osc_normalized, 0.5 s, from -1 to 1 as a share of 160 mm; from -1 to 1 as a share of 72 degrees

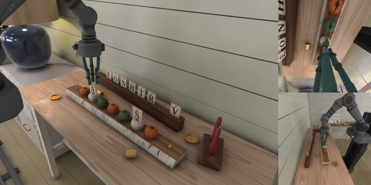R 503 57 153, 0 0 -100, -54 -84 0, 25. Base. Camera 21 -674 570, 66 58 -49, 67 -74 3

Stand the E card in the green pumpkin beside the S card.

[0.537, 0.323, 0.116, 0.032, -0.004, -0.014, 0.43, 0.000, 0.000, 0.000]
